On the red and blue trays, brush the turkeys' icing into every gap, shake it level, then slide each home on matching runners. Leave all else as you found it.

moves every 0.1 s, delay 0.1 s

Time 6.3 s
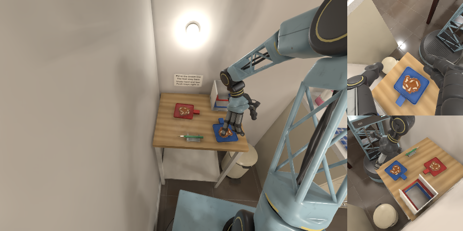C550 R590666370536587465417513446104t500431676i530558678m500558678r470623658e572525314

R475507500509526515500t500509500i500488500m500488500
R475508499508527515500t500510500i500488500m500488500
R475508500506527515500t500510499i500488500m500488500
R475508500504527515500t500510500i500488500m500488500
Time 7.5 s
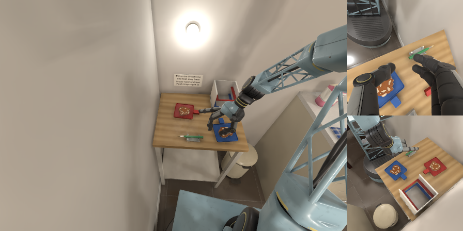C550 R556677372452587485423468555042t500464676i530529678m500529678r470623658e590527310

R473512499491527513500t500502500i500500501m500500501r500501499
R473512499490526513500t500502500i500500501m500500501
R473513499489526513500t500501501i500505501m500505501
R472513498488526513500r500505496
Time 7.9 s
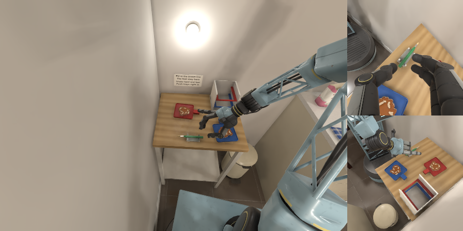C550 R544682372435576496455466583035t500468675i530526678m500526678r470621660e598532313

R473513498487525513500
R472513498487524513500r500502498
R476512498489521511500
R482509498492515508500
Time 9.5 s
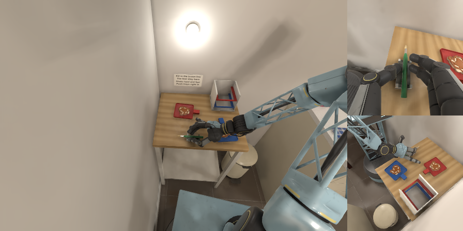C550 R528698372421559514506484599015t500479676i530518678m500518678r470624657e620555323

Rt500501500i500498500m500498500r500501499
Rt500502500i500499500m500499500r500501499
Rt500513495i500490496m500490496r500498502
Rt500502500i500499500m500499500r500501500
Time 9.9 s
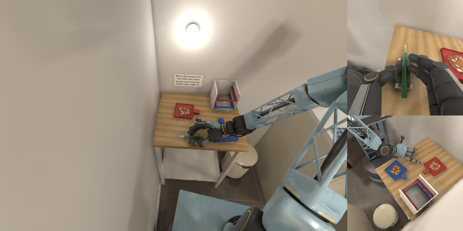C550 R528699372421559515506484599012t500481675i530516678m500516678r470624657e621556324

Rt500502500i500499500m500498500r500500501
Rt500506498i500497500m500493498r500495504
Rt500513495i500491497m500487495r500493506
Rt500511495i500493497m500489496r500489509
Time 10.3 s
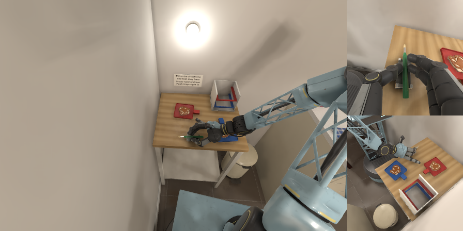C550 R528699372421560515506484599009t500483675i530512677m500515678r470621661e620555324

R501497501t500508497i500496499r500493505
R503486506497500498500t500505498i500501500m500491497r500495504e484482495
R505473514494500495500t500503499i500503502m500493498r500497502e463464492
R508466526492499492500t500502499
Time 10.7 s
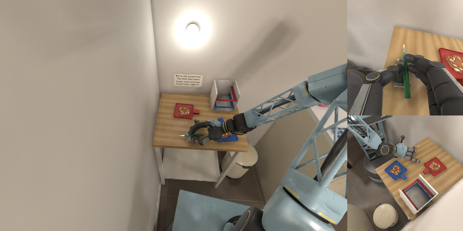C551 R528695374422561513506487599008t500485674i530507675m500516678r470608670e618553323

R512465537492498490500t500502500i500503502m500494499
R515468547493498487500t500502500i500503501m500495498r500499500
R516472551494498485500t500501500
R514478554496498483500i500503501m500496499
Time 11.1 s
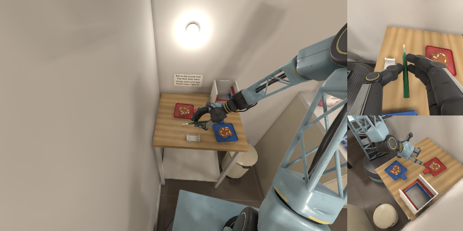C550 R534682389432573504503497600009t500483675i530510677m500515678r470607670e595537321

R512483555498498482500t500501500i500503501m500497499
R509488557501498480500t500501500r500501499e462502516
R506494559503497478500t500499500m500498499r500504497e471507518
R502502558506498476500r500506496e475512521
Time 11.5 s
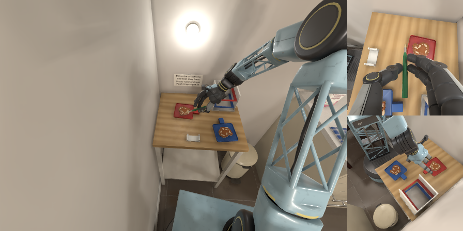C550 R540676412453588500499499600010t500482676i530513677m500515678r470607670e578535327

R499509557508498475500i500501500r500508495e473515523
R495511546508499479500t500502499r500506496e471513519
R494510532507500486500t500504499i500499500m500497499r500502499
R497506517505500492500t500505498i500498499m500496498r500497502
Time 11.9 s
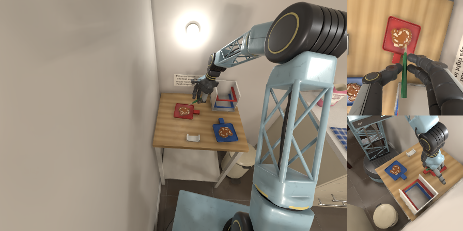C551 R541679433481598507495492600010t500481676i530514678m500515678r470615665e568541336

Rt500505498i500497499m500495498r500494504
Rr500494504
Rr500493504
Rr500493504
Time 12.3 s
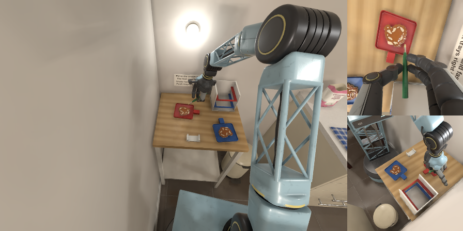C550 R540680436486599510495489599009t500483675i530511677m500515678r470610668e563542338

R500501500t500503499r500493504
Rr500493504
hold
hold
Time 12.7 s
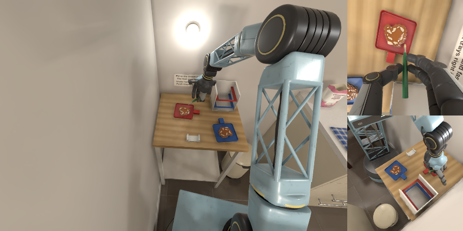C550 R540681436486599510495489599009t500483675i530511677m500515678r470602673e563542338

R496500488501501499500
R491500472502502497500
R490504467503503497500
R493509476502502498500
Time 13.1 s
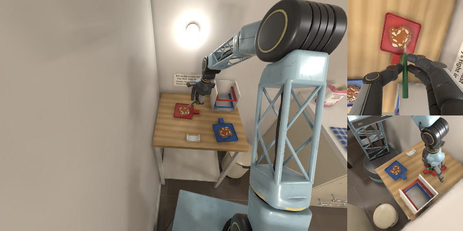C551 R538681429489599512496487599009t500483675i530511677m500515678r470600674e561539335

R497514488
R499513495500500499500
R499508493
R498503486
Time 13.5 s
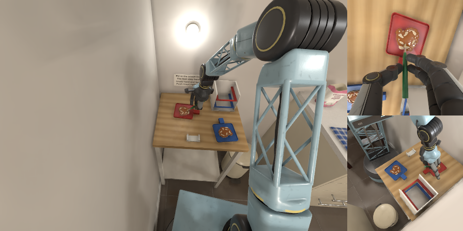C550 R537686424490599514497486599009t500483675i530511677m500515678r470600674e558537332

R495500486
R491499491
R486500497r500501499
R483500497
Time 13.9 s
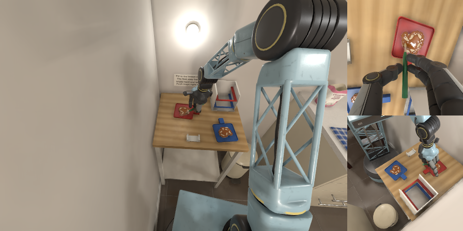C550 R534686419490599514497486599009t500483675i530511677m500515678r470600674e556535330

R483500497
R486500499
R496500502
R505500504
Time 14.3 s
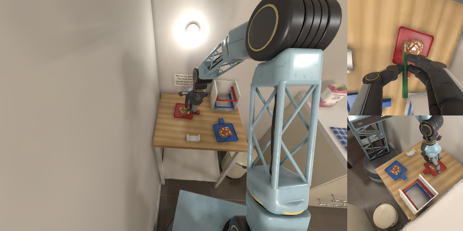C550 R528686419491599514497486599009t500483675i530511677m500515678r470601673e552535330

R509499508
R506500512
R498500513
R491500511
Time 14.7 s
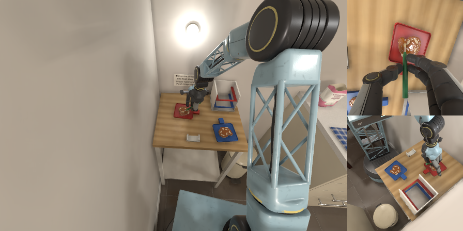C550 R530686422490599514497486599009t500483675i530511677m500515678r470601673e554536332

R488500511
R490500512
R495500515
R500500517
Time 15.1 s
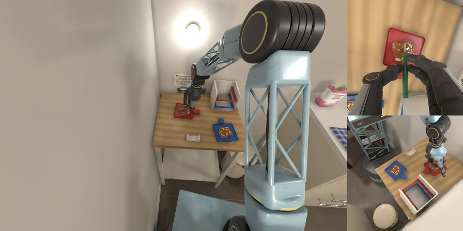C551 R526686427491599514497486599009t500483675i530511677m500515678r470601673e551539335

R504500515
R507499511
R512499506
R518500504
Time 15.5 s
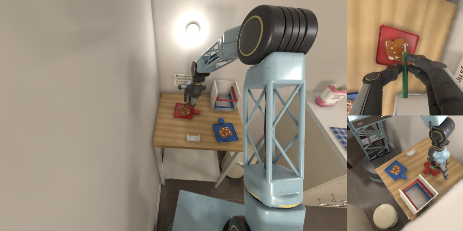C550 R528686433491599514497486599009t500483675i530511677m500515678r470601673e552542338

R521500500
R521500496
R512499493
R502500493
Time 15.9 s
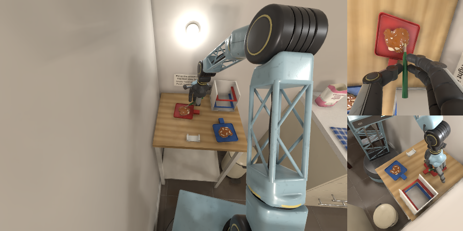C550 R536686432490599514497486599009t500483675i530511677m500515678r470601673e556541338

R500500493
R505500493
R510499492
R509500492
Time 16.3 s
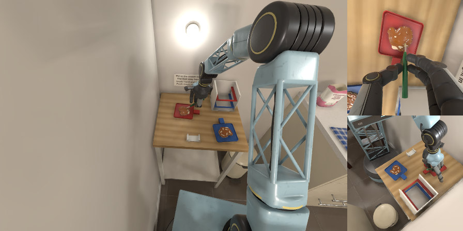C550 R537686429491599514497486599009t500483675i530511677m500515678r470601673e557540336

R507500497
R506500502
R505500500
R502500493
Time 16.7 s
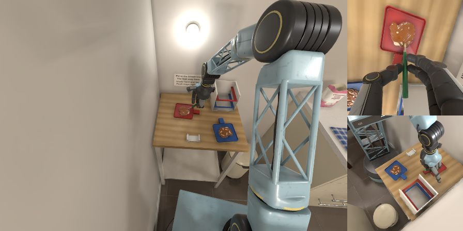C551 R540686428490599514497486599009t500483675i530511677m500515678r470601673e559539335

R494500488
R483500487
R478500487
R480499488
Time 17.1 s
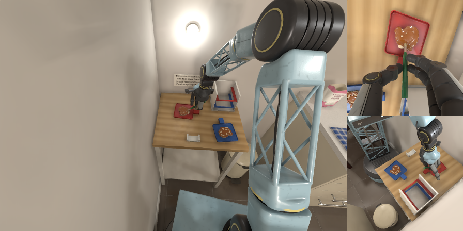C550 R536686424490599514497486599009t500483675i530511677m500515678r470601673e558537333

R489499491
hold
hold
R500500500
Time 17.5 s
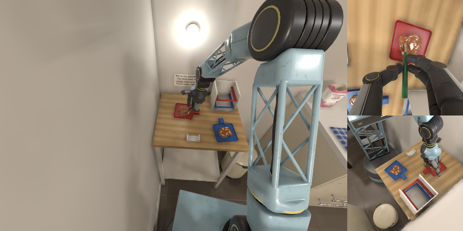C550 R532686421491599514497485599009t500483675i530511677m500515678r470601673e554536331

hold
R496500506
R492500514
R490501520
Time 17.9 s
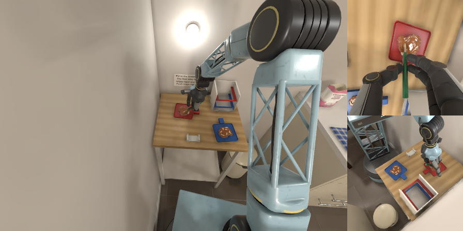C550 R531686423490599514497486599009t500483675i530511677m500515678r470601673e554536332

R491501522
R499499519
R509499513
R518499503
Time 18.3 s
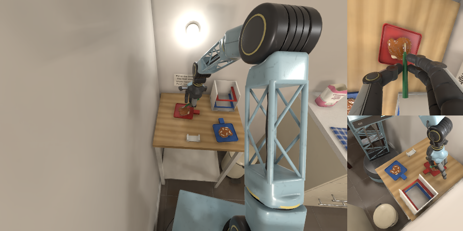C551 R529686431491599514497486599009t500483675i530511677m500515678r470601673e553540337

R520499495
R517494496
R512485503
R511485511
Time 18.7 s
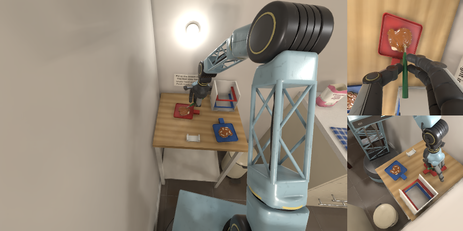C550 R536685430490599514497486599009t500483675i530511677m500515678r470601673e556540336

R513492516
R511499513
R506500507
hold
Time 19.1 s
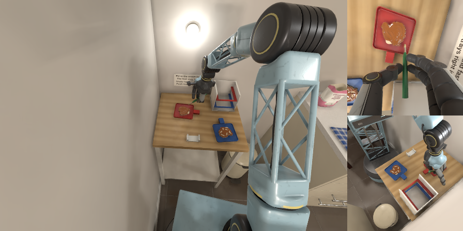C551 R540682435490599514497486599009t500483675i530511677m500515678r470601673e559541336

hold
hold
R506492489502503498500
R512484478504506496500
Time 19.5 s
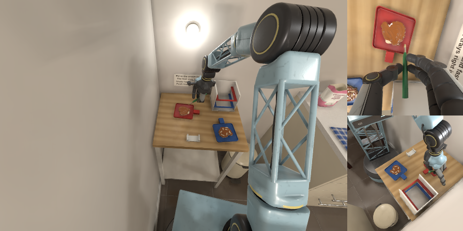C551 R541681435491599514498486599009t500483675i530511677m500515678r470601673e559541336

R518477467506508494500
R523477462505509494500
R528479460504511496500
R531481460502511498500
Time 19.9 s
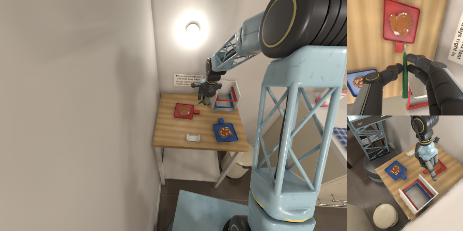C551 R549673422500598522508478597009t500483675i530511677m500515678r470601673e555529323

R535487461500511499500
R538493463498511500500
R541499465497512501500
R542504466497511502500
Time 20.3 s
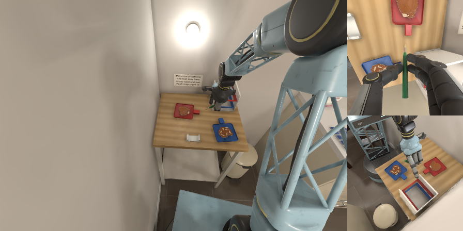C550 R564668406504597523524477594009t500483675i530511677m500515678r470601673e556520309

R542509468497511502500
R543513470496510502500
R543516472496510502500
R543519473497509502500
